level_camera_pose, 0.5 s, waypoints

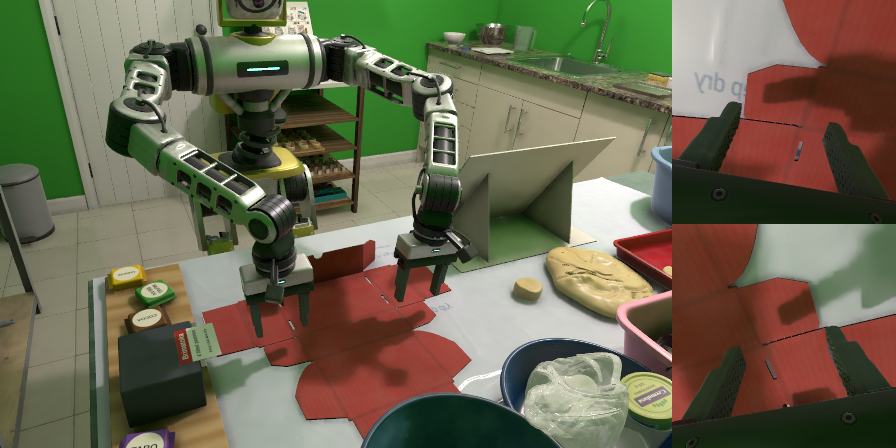R -75 550 638, 5 100 3, -94 6 -32, 69. L 177 552 743, -8 100 -2, -92 -8 -38, 70. Base. Camera 606, 2 48 88, 100 -3 0
R481637409505600503406506468069 L544638436492600498408492462070 B500500500

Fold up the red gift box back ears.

R481638408505600502408506461069 L546638436495600498408494461070
